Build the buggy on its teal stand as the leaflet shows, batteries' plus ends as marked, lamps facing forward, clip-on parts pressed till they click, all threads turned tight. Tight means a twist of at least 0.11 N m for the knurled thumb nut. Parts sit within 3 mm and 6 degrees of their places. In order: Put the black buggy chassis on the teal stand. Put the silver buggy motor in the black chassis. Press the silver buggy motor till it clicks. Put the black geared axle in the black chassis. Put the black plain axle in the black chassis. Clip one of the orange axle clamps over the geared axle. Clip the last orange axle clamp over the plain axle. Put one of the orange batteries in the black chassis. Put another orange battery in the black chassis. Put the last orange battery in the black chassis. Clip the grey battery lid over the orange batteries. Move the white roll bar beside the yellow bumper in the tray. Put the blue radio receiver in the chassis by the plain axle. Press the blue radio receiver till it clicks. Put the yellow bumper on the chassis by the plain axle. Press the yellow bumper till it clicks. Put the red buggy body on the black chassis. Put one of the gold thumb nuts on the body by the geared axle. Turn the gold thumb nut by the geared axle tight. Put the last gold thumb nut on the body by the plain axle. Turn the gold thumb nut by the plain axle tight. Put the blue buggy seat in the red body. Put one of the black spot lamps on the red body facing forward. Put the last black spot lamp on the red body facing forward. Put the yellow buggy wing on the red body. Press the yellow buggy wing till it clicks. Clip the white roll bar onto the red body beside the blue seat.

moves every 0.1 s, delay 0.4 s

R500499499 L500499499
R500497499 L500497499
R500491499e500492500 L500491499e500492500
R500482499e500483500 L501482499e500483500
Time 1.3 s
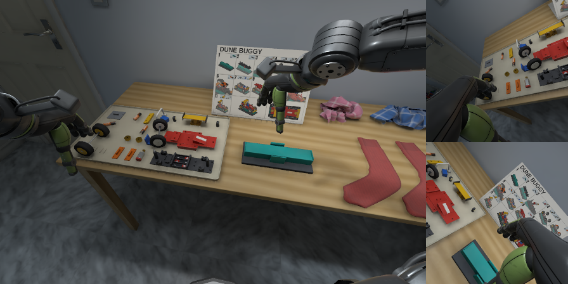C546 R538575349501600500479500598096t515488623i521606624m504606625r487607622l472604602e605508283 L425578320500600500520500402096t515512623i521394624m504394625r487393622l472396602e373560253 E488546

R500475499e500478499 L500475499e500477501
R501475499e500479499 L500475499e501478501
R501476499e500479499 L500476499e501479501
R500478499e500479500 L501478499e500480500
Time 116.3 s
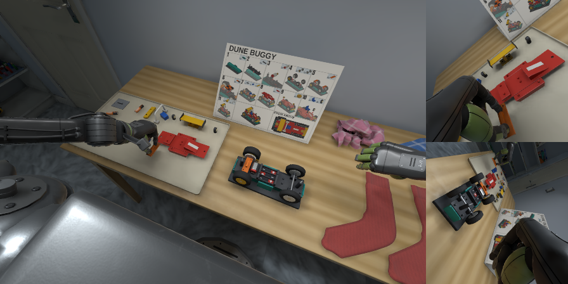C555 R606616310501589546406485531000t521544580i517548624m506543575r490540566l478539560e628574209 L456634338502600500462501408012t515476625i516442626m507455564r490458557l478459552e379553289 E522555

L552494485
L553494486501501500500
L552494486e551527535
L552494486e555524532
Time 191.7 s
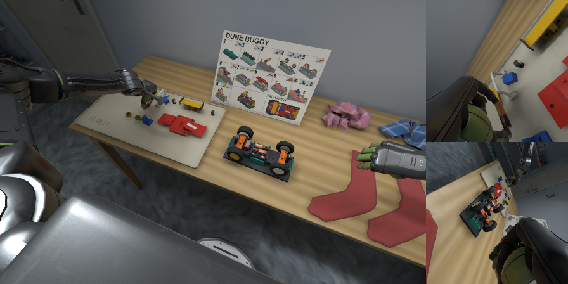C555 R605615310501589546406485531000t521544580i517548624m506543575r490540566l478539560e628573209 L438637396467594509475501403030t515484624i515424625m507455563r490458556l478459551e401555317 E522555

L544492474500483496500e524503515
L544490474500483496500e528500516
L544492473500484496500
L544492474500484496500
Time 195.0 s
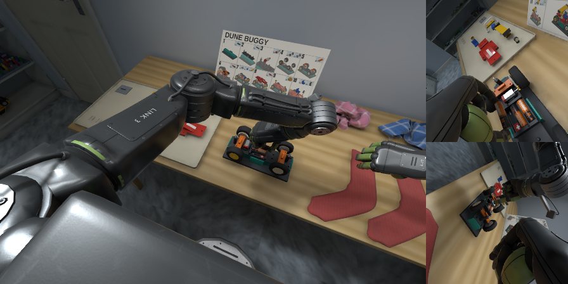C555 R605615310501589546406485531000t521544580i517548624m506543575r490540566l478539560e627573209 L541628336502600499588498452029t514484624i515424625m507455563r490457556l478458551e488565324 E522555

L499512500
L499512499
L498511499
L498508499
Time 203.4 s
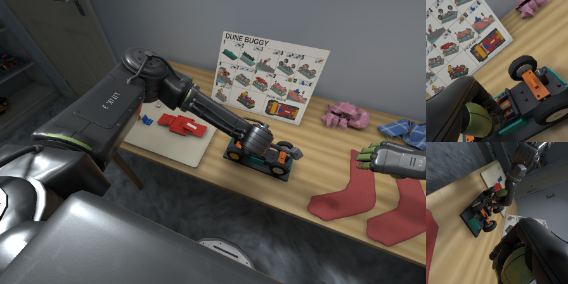C555 R605616310501589546406485531000t521544580i517548624m506543575r490540566l478539560e628574210 L542640337501600501459501409000t513460624i517449625m507455566r490458559l479460553e463560335 E522555

L498499499
L498495499
L498492499
L498489499e500491501
L499487499t501491497i501509497m500500499r500500499l500499499
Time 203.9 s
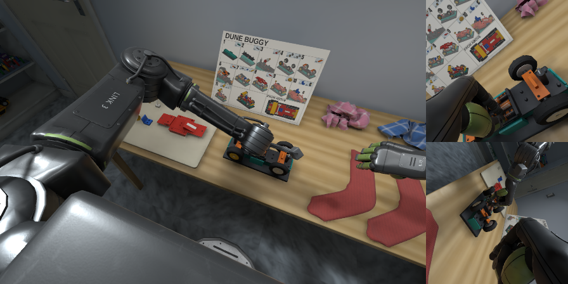C555 R605616310501589546406485531000t521544580i517548624m506543575r490540566l478539560e628574209 L541639336500600500459500409000t514460624i517449625m507455566r490458559l479460553e462559334 E522555

L500487499m500500498r500499498l500499498
L500489499m500500498
L499493499m500500498
Lr499500499
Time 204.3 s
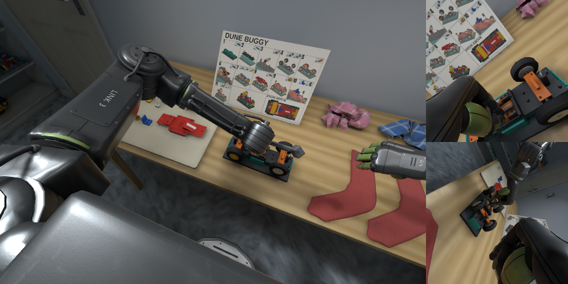C555 R605616310501589546406485531000t521544580i517548624m506543575r490540566l478539560e628573209 L541636336500600500459500409000t514460624i517449625m507455566r490458559l479460553e462556334 E522555

Lt502494498i501505498
Lt502496499i501503499m500500501r500501501l500500501
Lt501496499m500500502
Lt501501500i500493502m500502506
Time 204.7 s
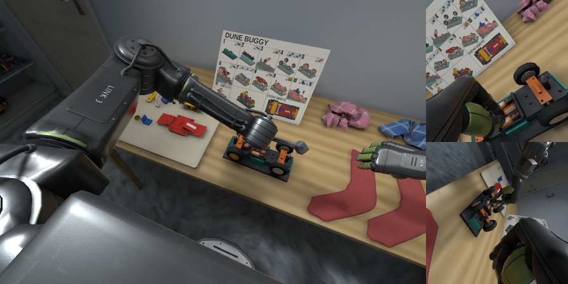C555 R605616310501589546406485531000t521544580i517548624m506543575r490540566l478539560e628573209 L541632336500600500459500409000t514460624i517450625m507455564r490457557l478459552e461555334 E522555

Lt500516502i500475504m499500525r500500502l501501501
Lt499532503i500455502m498483549l501501502
Lt500546499i505454499m499448554r500501506l500500503
Lt501537496m501438536r500500504l500501503
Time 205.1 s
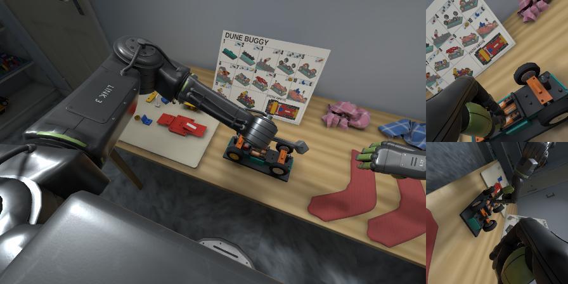C555 R605616310501589546406485531000t521544580i517548624m506543575r490540566l478539560e628573209 L541632336500600500459500409000t514462625i518451625m507455565r490458558l478459552e461555334 E522555

Lt501523495i505486497r500500504
Li503489497m501479500r500500502l500500503
Lt500503499r500500502l500500502
hold
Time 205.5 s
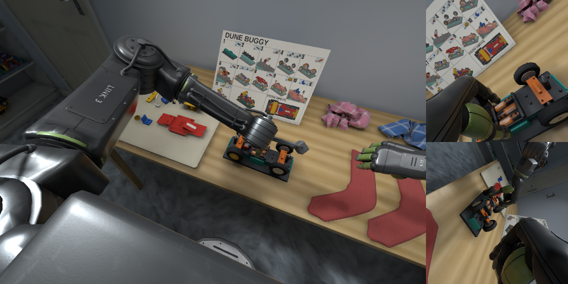C555 R605616310501589546406485531000t521544580i517548624m506543575r490540566l478539560e628573209 L541632336500600500459500409065t514498627i519408628m505428621r490459561l478459555e461555334 E522555

Lm500499500r500501501l500500501
Lr500501501
L499497500l501500501
L499484500
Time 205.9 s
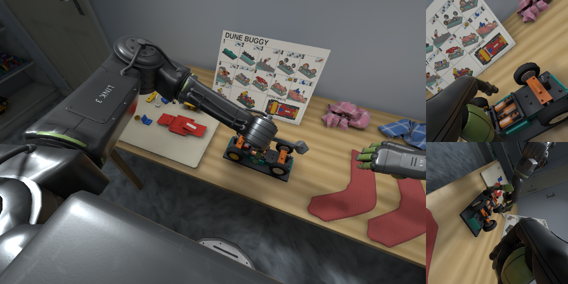C555 R605616310501589546406485531000t521544580i517548624m506543575r490540566l478539560e628573209 L541632336500600500459500409096t515513623i523395625m506394625r490459565l478460558e461555334 E522555

L499473500
L498479499l500501501
hold
hold
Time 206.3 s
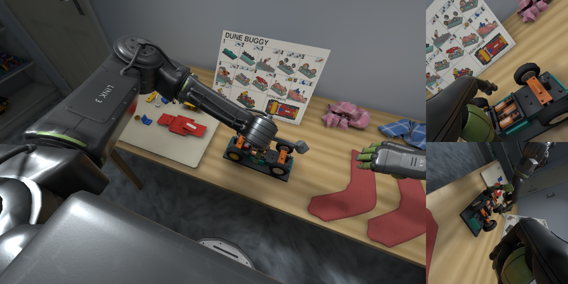C555 R605616310501589546406485531000t521544580i517548624m506543575r490540566l478539560e628573209 L541630336500600500459500409096t515512623i524394624m506394625r490460566l479460559e461553334 E522555

hold
L499499500
hold
B505506500
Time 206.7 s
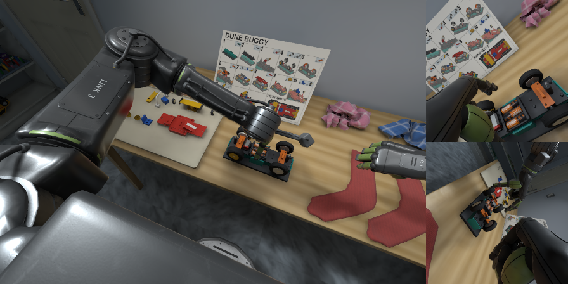C555 R605616310501589546406485531000t521544580i517548624m506543575r490540566l478539560e628573209 L541625336500600500459500409096t515512623i524394624m506394625r490460566l479461560e460551335 E522555

B513516499
B522527499
L496501505499500499500 B529536499
B535543499
B538547498
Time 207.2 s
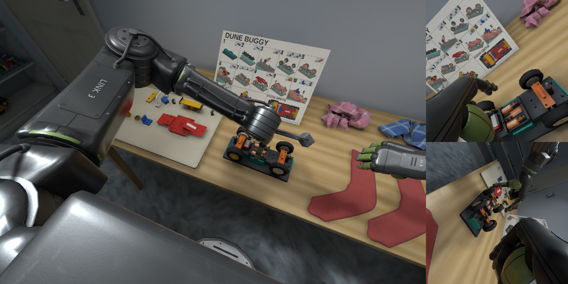C555 R605616310500589546406484531000t521544580i517548624m506543575r490540566l478539560e626574212 L540625337500600500459500409096t515512623i524394624m506394625r490460566l479461560e458551338 E522555

B539547498
B537544498
B532539499
B525531499
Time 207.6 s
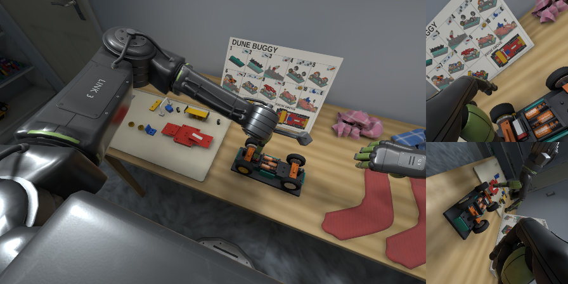C555 R604615310501589546406485531000t521544580i517548624m506543575r490540566l478539560e626574213 L540625337501600499459500409096t515512623i524394624m506394625r490460566l479461560e457551338 E522555

B517522499
B509511500
hold
hold
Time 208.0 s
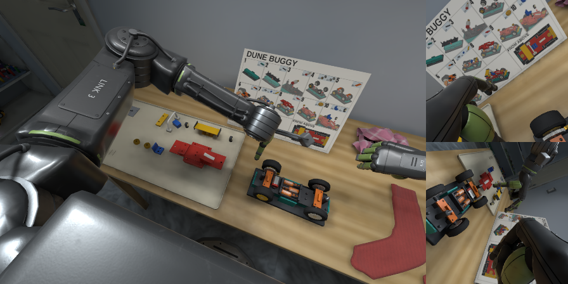C555 R605616309501589546406485531000t521544580i517548624m506543575r490540566l478539560e627573209 L541625335501600499459499409096t515512623i524394624m506394625r490460566l479461560e459551335 E522555

hold
hold
hold
hold
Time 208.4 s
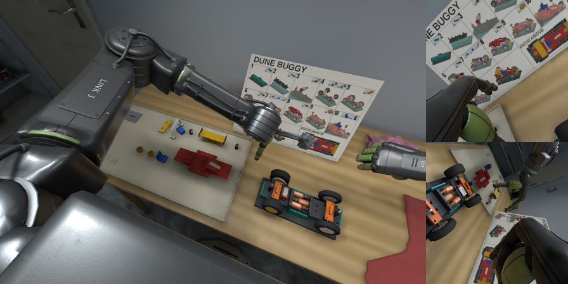C555 R605615309501589546406485531000t521544580i517548624m506543575r490540566l478539560e628573208 L541625335501600499459500409096t515512623i524394624m506394625r490460566l479461560e460551334 E522555

hold
hold
hold
L488497504t500496501i500502501m500502500
